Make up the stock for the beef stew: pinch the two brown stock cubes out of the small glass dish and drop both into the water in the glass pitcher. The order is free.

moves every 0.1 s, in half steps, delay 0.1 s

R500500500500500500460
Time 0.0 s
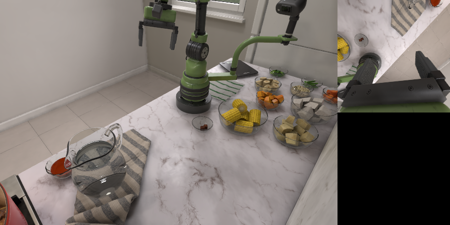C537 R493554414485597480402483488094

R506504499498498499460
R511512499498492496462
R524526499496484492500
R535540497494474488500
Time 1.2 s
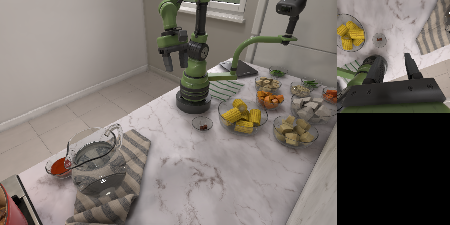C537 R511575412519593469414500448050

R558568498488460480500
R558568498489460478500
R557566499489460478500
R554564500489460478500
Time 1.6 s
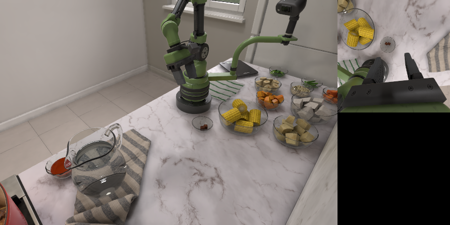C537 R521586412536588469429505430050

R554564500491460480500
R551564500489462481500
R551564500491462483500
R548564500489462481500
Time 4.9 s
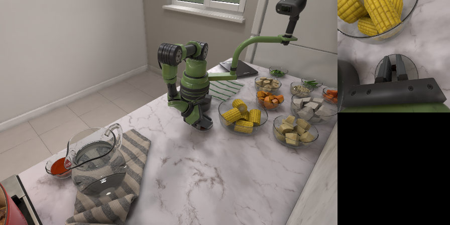C537 R545637412579562498497500400014

R492440494501504496500
R484422488501510496500
R480424484501516496500
R481438482500516497500
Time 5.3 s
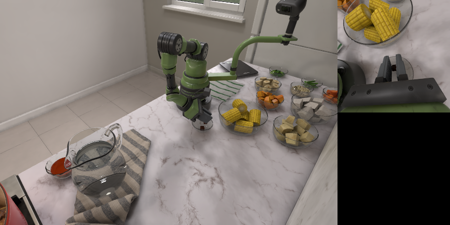C537 R543625411580560495493501400014

R487462487
R492480494500506500500
hold
R498498499
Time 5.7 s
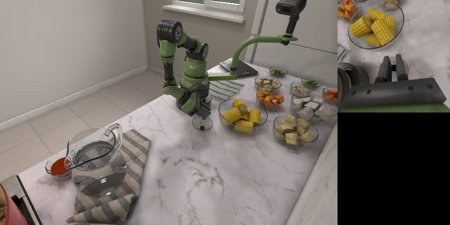C537 R541621409580560491488501401014

hold
hold
R492488494500506500500
R482474484498514499500
R464456469498524499500
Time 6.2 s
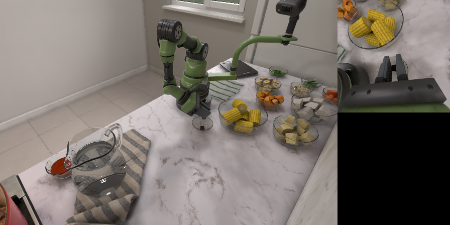C537 R541620409579560490487501401014

R446444455499534502500
R428438443499542502500
R417438434499546502500
R408442429499548502500
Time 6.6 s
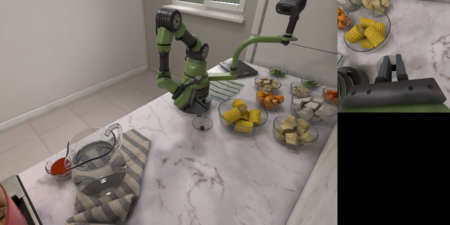C537 R534612402576560477471500404014

R405444427499548502500
R402444424499548502500
R400444423500548500500
R396446422498550499500
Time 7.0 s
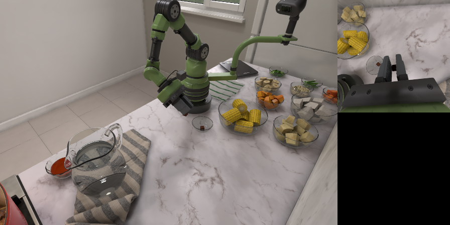C537 R516602389565561455444499417014

R394448421500550497500
R393452420500550497500
R391454419500550497500
R389456417498550499500
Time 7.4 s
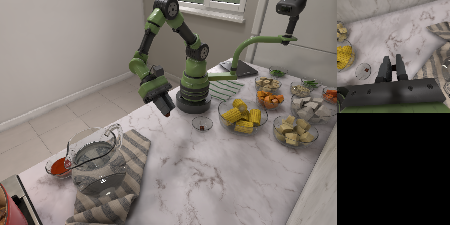C537 R501594378553560441425500433014

R388460419498550499500
R390462420497550500500
R393468423497550500500
R397476423496548502500
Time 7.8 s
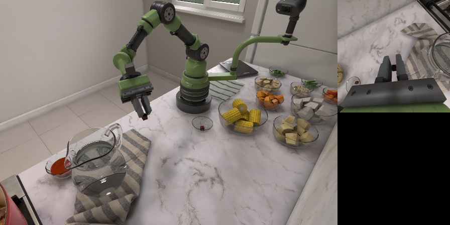C537 R481586364533560427409501459014

R400488426496546502500
R404504428496546502500
R407522434494546501500
R415540440494544501500
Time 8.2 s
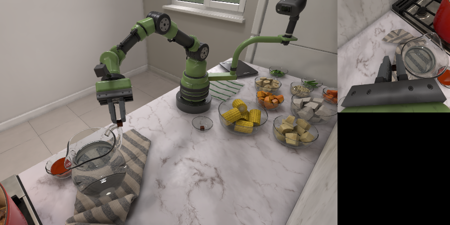C537 R464584352513559420401500484014

R427552447497540500500
R446554459498532499500
R464548471500524500500
R480532484500514500500
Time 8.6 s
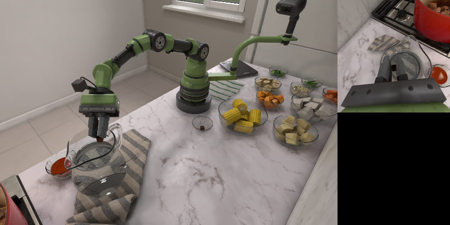C537 R454591345497557418400500503014

hold
hold
hold
hold
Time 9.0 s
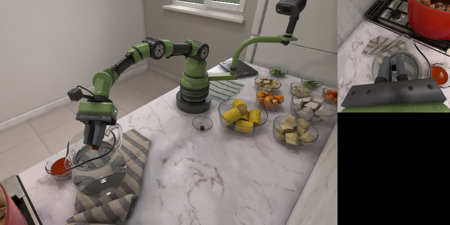C537 R451595343492557418400500509014

R500502500500500500512
hold
hold
hold
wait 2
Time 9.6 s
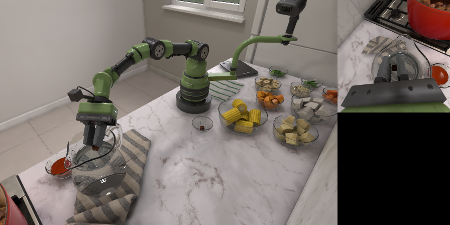C537 R451595343493557418400500509026

R502498501
R509488505500494500500
R518474512500488503500
R539462525502476504500
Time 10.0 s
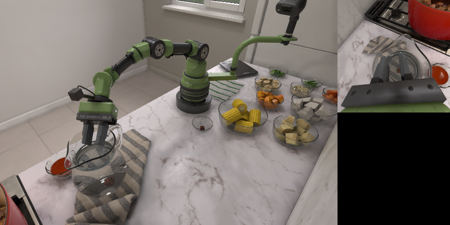C537 R452593343494557418400500507026

R556454539503464502500
R574460551506456502500
R586472558506452502525
R594490565506450502500
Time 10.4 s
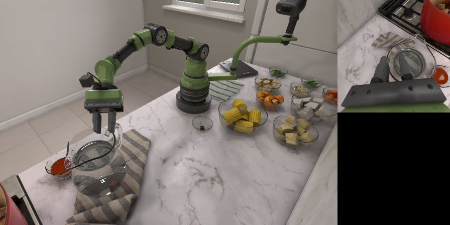C537 R463587351511559420401498486033

R597504567506448502500
R598518570506448502500
R598528570506448502500
R599534571505448504500
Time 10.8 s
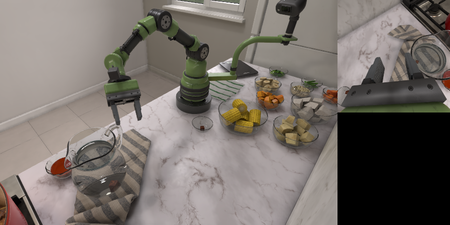C537 R476588360529562427408497462051

R599536571505448504500
R599540571503448502500
R598542570503448502500
R598544570503448502500
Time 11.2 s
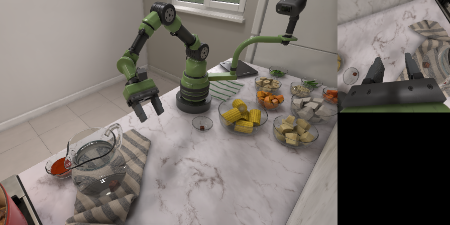C537 R492594371546564439422497437051

R595546570503448505500
R594548572503448505500
R592550571505448504500
R592552571505448504500
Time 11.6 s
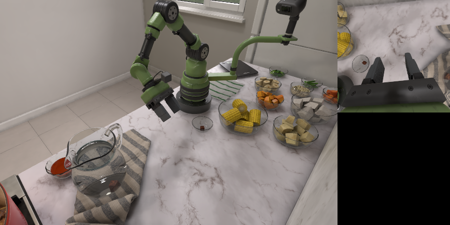C537 R508601383560566455443496418051

R589552571505448504500
R588554570505448504500
R586554568505448504500
R585558567503448502500
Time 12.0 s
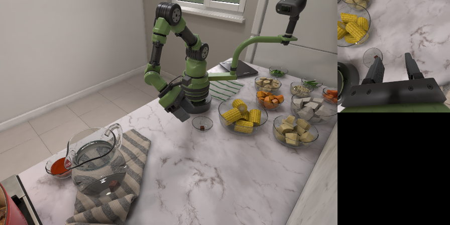C537 R522610394568568475469497405051

R582560568503448502500
R577560564505450504500
R571558559505454504500
R557550548503462502500
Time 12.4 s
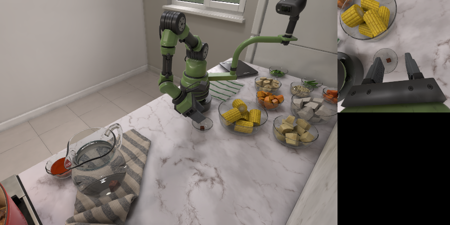C537 R536620404571570497497498400051

R543538536503472502500
R524524521502482501500
hold
hold
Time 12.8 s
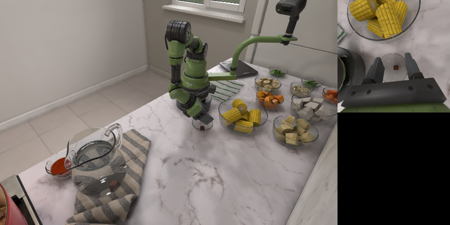C537 R543626410570571509513500401051

hold
hold
R500512500500502500468
R500526500
R499544502
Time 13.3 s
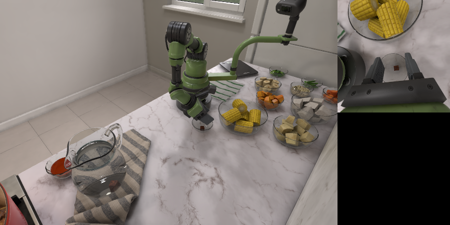C537 R543626410570571509514500401044

R499556502501500498500
R499554502
R499544502
R499526502
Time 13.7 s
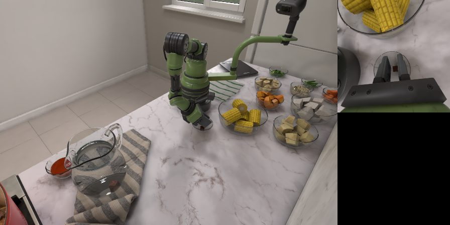C537 R543634410571570510513500401019

hold
hold
R500502500499500502494
hold
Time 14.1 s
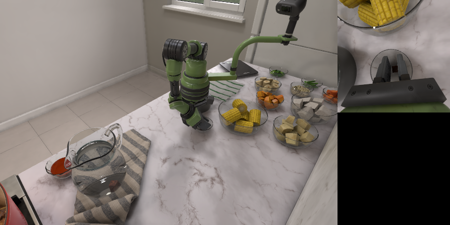C537 R542638411571570510513500401019

R500500500
hold
R500498500
R500484500501500498500
R498466499
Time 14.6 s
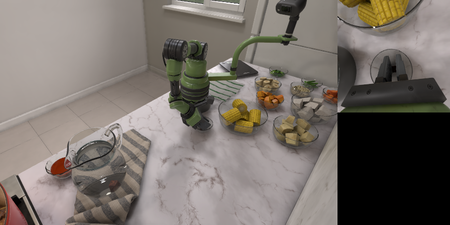C537 R542638411570571509513500401014

R492438494501508496500
R484418488501514496500
R480420484499518494500
R478436483500518497500
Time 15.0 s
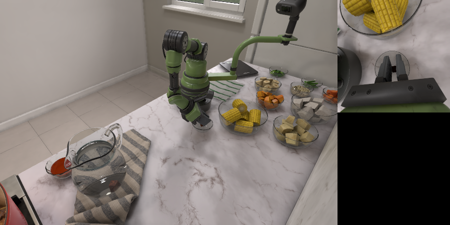C537 R541629410572570507510500401014

R484462488500514497500
hold
hold
R500498500
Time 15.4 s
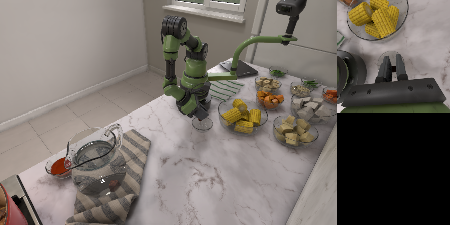C537 R538621408573568501502500400014

hold
hold
R492488494500504500500
R483476486499512502500
R466460473497524500500
